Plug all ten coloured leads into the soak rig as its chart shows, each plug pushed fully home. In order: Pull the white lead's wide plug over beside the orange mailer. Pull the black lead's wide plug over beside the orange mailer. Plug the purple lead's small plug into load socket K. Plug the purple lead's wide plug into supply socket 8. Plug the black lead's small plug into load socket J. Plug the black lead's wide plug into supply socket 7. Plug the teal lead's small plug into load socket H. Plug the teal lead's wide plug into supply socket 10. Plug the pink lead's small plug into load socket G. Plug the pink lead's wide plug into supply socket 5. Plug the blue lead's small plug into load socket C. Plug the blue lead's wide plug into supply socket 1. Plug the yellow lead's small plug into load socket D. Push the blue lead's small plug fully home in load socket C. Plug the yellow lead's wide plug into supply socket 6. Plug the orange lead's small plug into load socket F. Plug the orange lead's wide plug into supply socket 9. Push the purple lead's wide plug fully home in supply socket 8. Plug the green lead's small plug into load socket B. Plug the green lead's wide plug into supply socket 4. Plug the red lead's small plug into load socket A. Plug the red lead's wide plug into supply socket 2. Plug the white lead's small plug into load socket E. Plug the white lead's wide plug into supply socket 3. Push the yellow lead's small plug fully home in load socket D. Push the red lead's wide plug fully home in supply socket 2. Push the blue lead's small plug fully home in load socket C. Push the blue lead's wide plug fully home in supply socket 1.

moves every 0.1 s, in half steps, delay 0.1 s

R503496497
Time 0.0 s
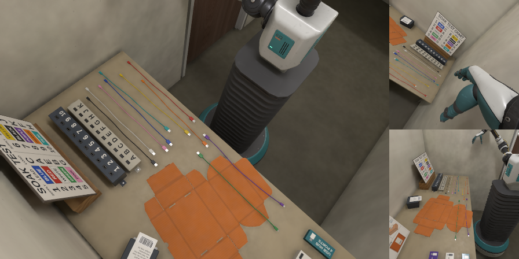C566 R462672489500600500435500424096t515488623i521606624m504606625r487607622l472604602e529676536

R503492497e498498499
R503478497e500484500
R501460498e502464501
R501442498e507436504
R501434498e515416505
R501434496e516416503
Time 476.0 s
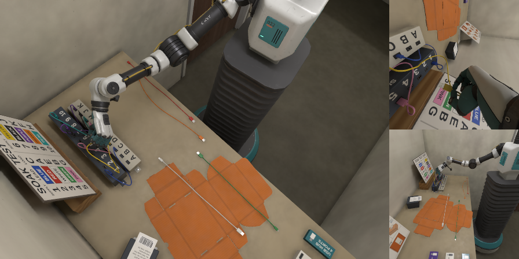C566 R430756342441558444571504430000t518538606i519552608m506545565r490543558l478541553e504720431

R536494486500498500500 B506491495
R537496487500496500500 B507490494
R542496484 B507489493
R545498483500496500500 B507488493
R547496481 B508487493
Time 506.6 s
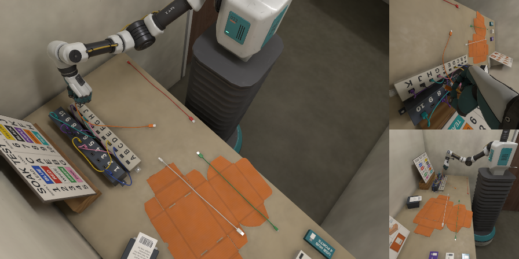C566 R407762389458583464589530465000t518538606i520552608m507545566r490542558l479541553e470726452

R548560450463514515500t500505498i500495497r499500500
R550552455462516515500i501495497m500500499r500500499l500500499
R554542465460516512500t501506497i501494497m500500498r500501498
R554534469461516510500t501507497i501493496m500500497r500501498l500501498
R552530475460516508500r500501498
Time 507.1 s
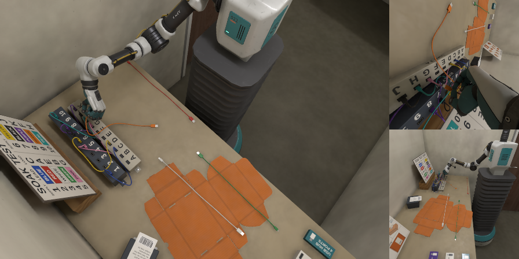C566 R417774378444565449580527447000t517538607i519552608m507545565r490543558l478541552e483740462

R543530476462516507500
R521538473473512504500t501507496
R497546470486506504500
R485548474t501505497i501495497
R488546484
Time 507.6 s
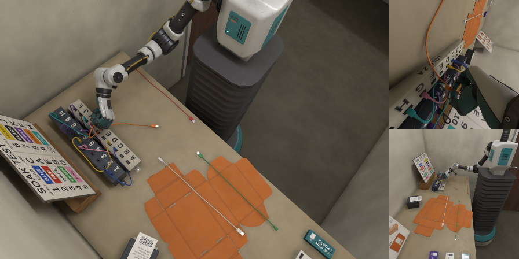C566 R422783371436551442574517435000t517538607i519552609m507545563r490543556l478542551e494747466

R496526492500500500500m500500501
R503510499t501504498i501496498r500499501l501499501
Rm500500502r500499502
Rm500500502l501499502
Rm500500502
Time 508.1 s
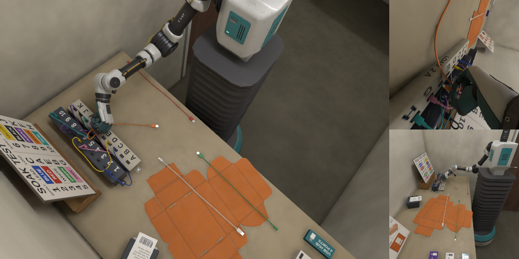C566 R421788370436551442574517435000t518538607i519552609m507544564r490542558l479541552e493747463

hold
hold
hold
hold
R501502496508506501500
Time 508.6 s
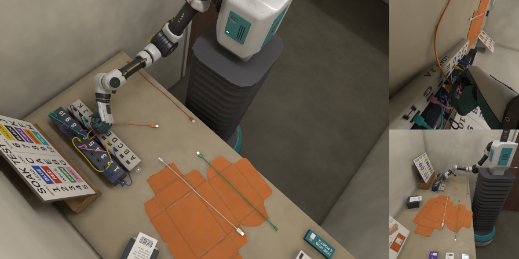C566 R421788370436551442574517435000t518538607i519552609m507544566r490542558l479541553e493747463

R501508492515508499500
R502508488513508498500
R499506491m500500501r500500501
R500504494
R500500494
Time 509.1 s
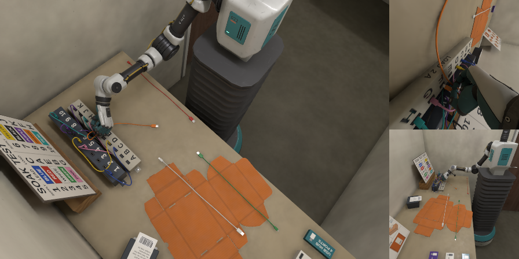C566 R420791368435555448571521433000t518538607i519552609m507544566r490542559l479541553e495747458

R504500495
R504500495499500497500
hold
hold
hold
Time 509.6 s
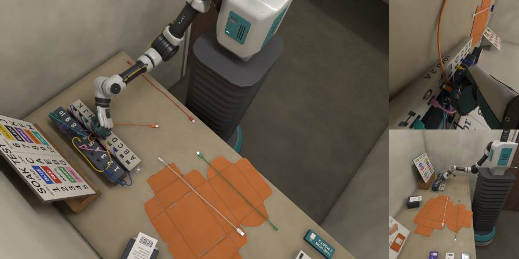C566 R420791367435555448571520433000t517538607i519552609m507544567r490542559l479541553e494746457

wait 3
R504498501
hold
hold
R507498504491498508500i501496497
R510498508485496514500t501505497i501495497m500500499r500500499
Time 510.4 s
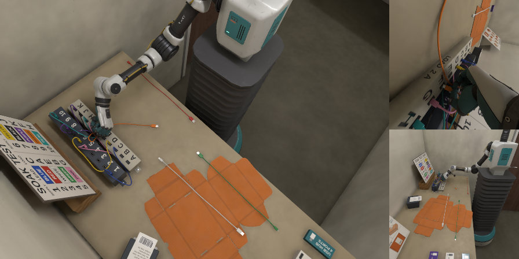C566 R420791367435555448571520433000t517538607i519552609m507544567r490542559l479541553e494746457

R511496510482494515500t501506497m500500498r500500498l500501499
R508496509485494508500i500494496m500500497l500501498
R504498506486492498500t501507496r500501498
R503500505486490491500i501493496
R499500508483490486500t502508496m500501499r499501498l500500499
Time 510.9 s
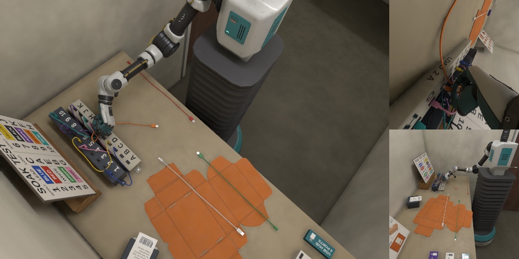C566 R421791369435545438573516434000t516538607i519552609m507544564r490543557l478542552e495748463

R499502510480494483500
R499504516474494483500
R500504519469492486500
R499502516475494492500
R499502510487496496500
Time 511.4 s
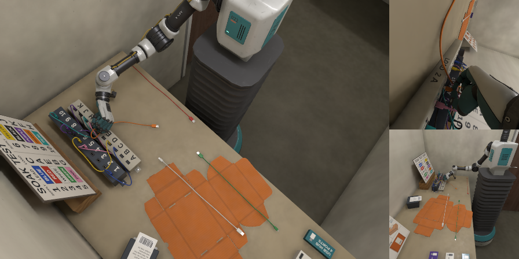C566 R421791371444539427578495438000t516538607i519552609m507545563r489543556l478542551e488744467

hold
hold
hold
hold
R504504501504512501500t503509495i502492494
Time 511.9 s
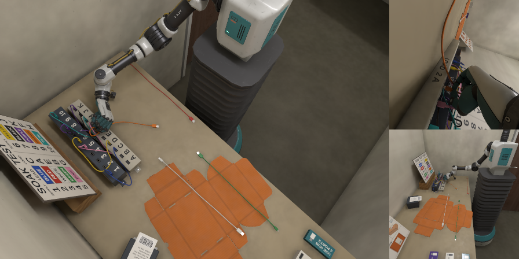C566 R421791371445536425579492439000t516538607i519552609m507545563r489543556l478542551e486743467

R504506501505524504500t503510495i502491494
R506508500507532504500
R506508502506532506500
R503512503505522504500
R503516503
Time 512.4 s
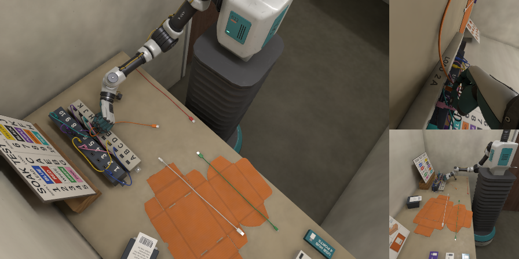C566 R421791372431537437566496425000t516539607i519552609m507545563r489543556l478542551e493747470

R503520505
R504524506
R504526508
R504526506
R504526508
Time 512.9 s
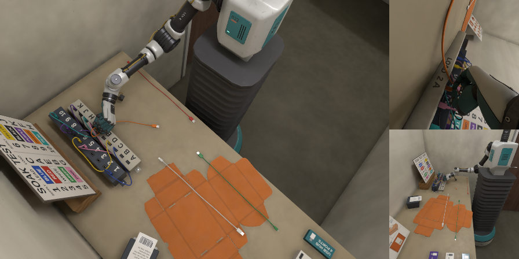C566 R421792372430536439564496424000t516539607i519553609m507545563r489543556l478542551e495748470

hold
hold
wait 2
R503520505503500499500
R503514505500500500500
R503506503
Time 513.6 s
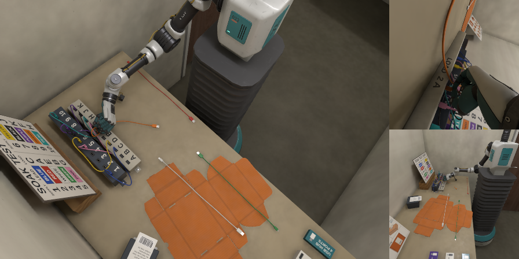C566 R421792372430536439564496424000t516539607i519553609m507545563r489543556l478542551e495748470

R503500503
R504498501t502506496i501493495m499500502r500499502l500499501
Rt501500498i500500497m499499504r500499503l501498505
R506496502t501497500i499505499m500499506r501498508
R510492503t501496500i499505499m500499508r500499505l501499507
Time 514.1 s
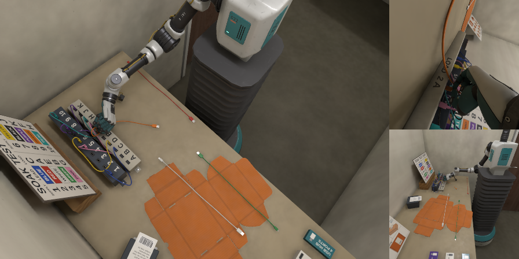C566 R421792372430536439564496424000t517539606i519554608m506545566r490542558l478540553e495749471

R513486506i500505500
R515478507i500502500m500500505r500500502
R516470509m500500502r500500502
R520462515t500498500i499501500m500500502r500500502
R523452520r500500502
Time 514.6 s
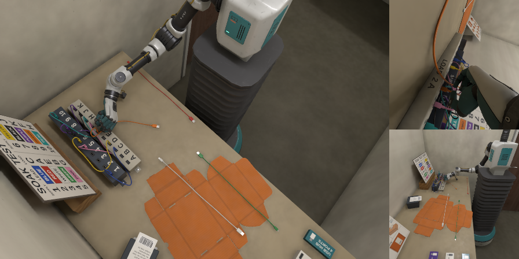C566 R424788374430536439564496424001t517535606i518559608m506544574r490541564l479539559e497749474

R526444523i500501500
R527442521r500499501
R528448518
R518466510
hold
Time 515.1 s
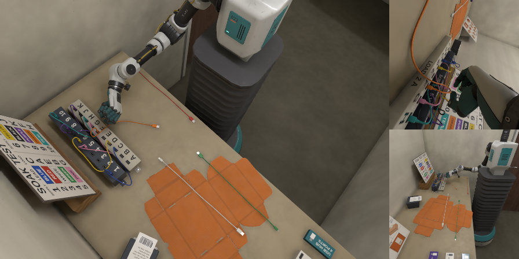C566 R429777379430536439564496424004t517534606i518560608m506544575r490540566l479539559e501750483

hold
hold
hold
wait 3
R501498498 B499503500
B496512500
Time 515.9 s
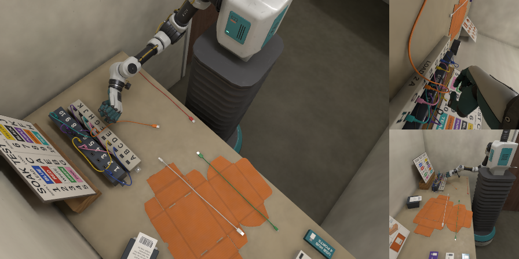C566 R430776379430536439564496424004t517534606i518560608m506544575r490540566l479539559e502750484

R503496497 B493522499
B492525499
B494518500
hold
hold
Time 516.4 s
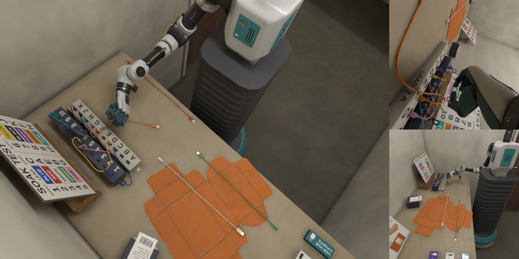C566 R440776375429536439564497424004t517534606i518560608m506544575r490540566l479539559e511750481

hold
hold
hold
hold
hold
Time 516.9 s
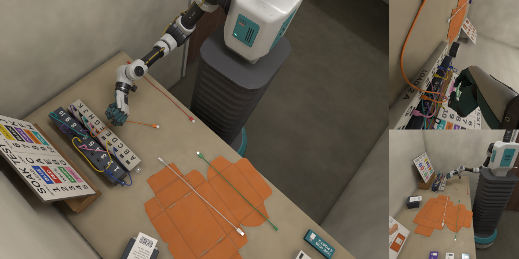C566 R437777377430536439564496424004t517534606i518560608m506544575r490540566l479539559e510750481

hold
hold
hold
hold
R518504495502500486500
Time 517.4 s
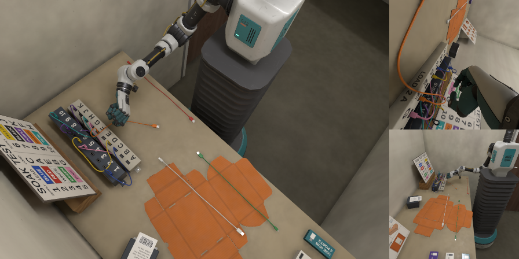C566 R438776376430536439564496424004t517534606i518560608m506544575r490540566l479539559e510750481

R536512493505500470500
R546516494509500461500
R546516496510502457500
R545516498512502458500
R544516500512504458500
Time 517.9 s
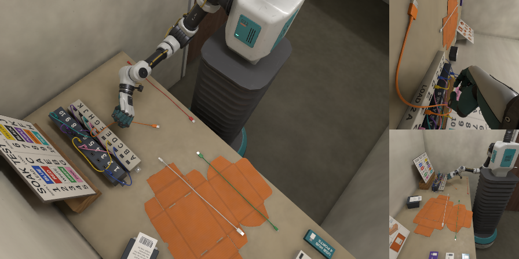C566 R445780376439553441562486423004t517534606i518560608m506544575r490540566l479539559e512751480

R542514501513506460500
R541514503513508460500
R541512505515508461500
R541510505515510461500
R540510507517512461500
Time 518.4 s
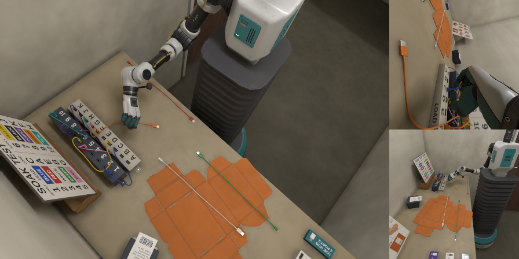C566 R455785376458576450552475418004t517534606i518560608m506544575r490540566l479539559e515752477

R539510509517514461500
R537508510518514464500
R537506510518516464500
R534504511518516464500
R534504513519518466500
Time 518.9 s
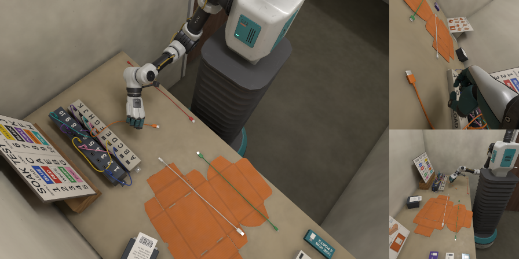C566 R465788379479591465534473410004t517534606i518560608m506544575r490540566l479539559e519754475

R532504512519520466500
R532502512519520468500
R529500514519522468500
R529500514521522469500
R529502514523524469500
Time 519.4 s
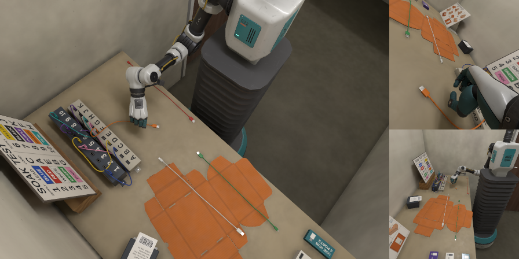C566 R473790383500598481513481403004t517534606i518560608m506544575r490540566l479539559e521754473

R527504513522524471500
R525514512519526473500
R522526511518524476500
R516544509514516483500
R509552505
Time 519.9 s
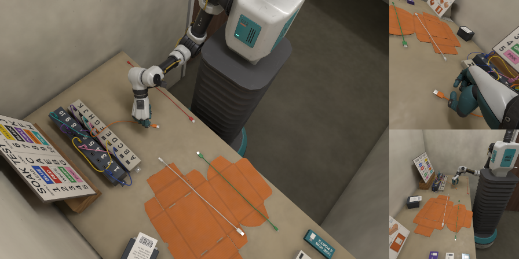C566 R479793387521598494490496401004t517534606i518560608m506544575r490540566l479539559e525755470

R504540501503502499500
hold
R503502499
hold
hold
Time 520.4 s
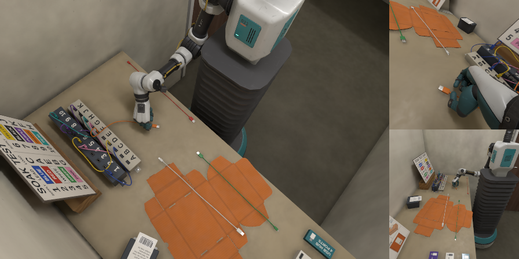C566 R480800388524597497487500401004t517534606i518560608m506544575r490540566l479539559e526756469

hold
R500506500500502500500
R498514499
R498520499
R499520497500502500500
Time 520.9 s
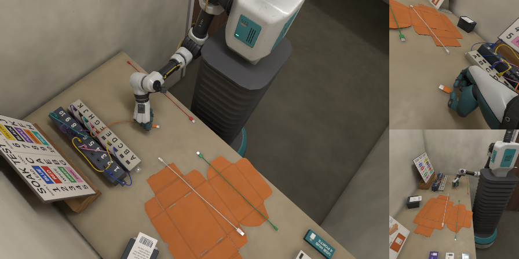C566 R480802388524597497486500401004t517534606i518560608m506544575r490540566l479539559e526756469

R501518498
R501518498
R501514498
R503512499
R502510501
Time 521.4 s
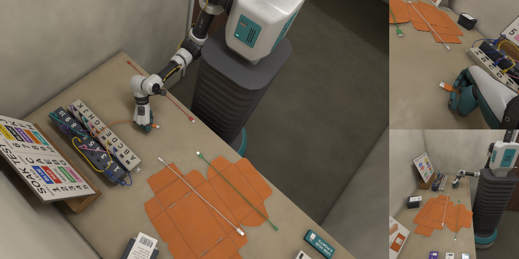C566 R480807388524597497485500401004t517534606i518560608m506544575r490540566l479539559e527756468

R502508501
hold
hold
hold
Rt500504501i500496501
hold
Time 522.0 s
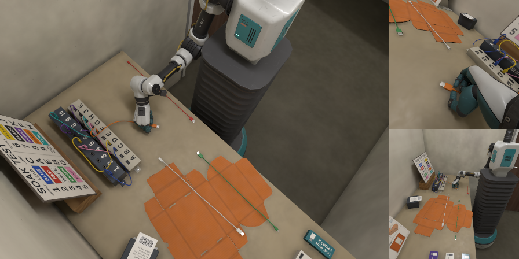C566 R480808387524597496485500401003t518534606i518560607m506544575r490540566l479539559e527756468

Ri500495501
R502506501i501495500
Rt500501500i501495500
Rt500497500i500499500
Rt500500499i500498499m500500499
